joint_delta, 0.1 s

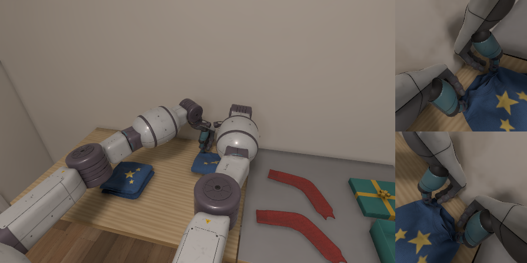R joints 127 -1 -87 12 94 -67 -15, 1067 -58 47, -19 -9 -98, 87 44 -21, 15, tips 21 40 153, 30 76 154, 6 76 154. L joints 124 11 -80 38 74 -70 16, 1049 66 45, -20 4 -98, -96 20 21, 16, tips 21 -40 153, 30 -76 155, 6 -76 154. Torso joints 270. Camera 226 -302 752, 75 37 -56, 42 -91 -4

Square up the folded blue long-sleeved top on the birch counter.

R504524494551491504536507t500497500i500502500m500502500 L502510503518499504492506t500502500i500497500m500498500
